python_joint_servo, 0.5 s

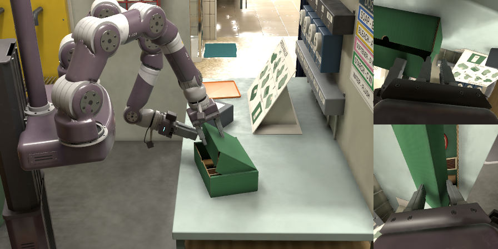R joints -34 30 44 76 -36 17 -23, 468 36 133, 31 0 -95, -95 0 -31, 53. L joints -2 43 68 93 -12 -92 -1, 425 133 101, 90 -23 -37, 22 97 -8, 24. Torso joints 854. Base. Camera 103 -1389 909, 17 88 -44, 98 -21 -3
right.servo_j([-0.585, 0.530, 0.777, 1.318, -0.622, 0.303, -0.404])
right.gripper.move(0.053)
left.servo_j([-0.029, 0.750, 1.185, 1.628, -0.206, -1.601, -0.010])
left.gripper.move(0.024)
torso.move(0.854)
base.move(0.000, 0.000, 0.000)

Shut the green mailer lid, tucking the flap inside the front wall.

right.servo_j([-0.609, 0.528, 0.897, 1.246, -0.755, 0.278, -0.250])
right.gripper.move(0.057)
left.servo_j([0.202, 0.761, 0.982, 1.597, -0.664, -1.264, 0.359])
